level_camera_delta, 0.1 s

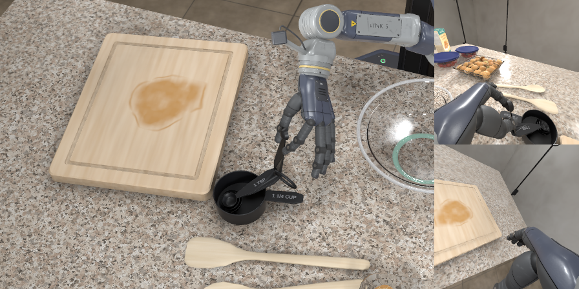R -179 1008 1338, 0 100 0, -93 0 -36, 96, tips 15 -12 123, 21 106 124, 4 106 125, -13 107 122, -28 104 102. L 13 1118 837, -56 77 -30, -41 5 91, 53, tips 20 -33 125, 21 -63 127, 4 -139 114, -16 -134 108, -36 -120 90. Camera 1264, -9 80 60, 99 11 0

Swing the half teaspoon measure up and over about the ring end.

R500500500500500500500 L509504503493500517497t501498499i500501499r500500500l500500500
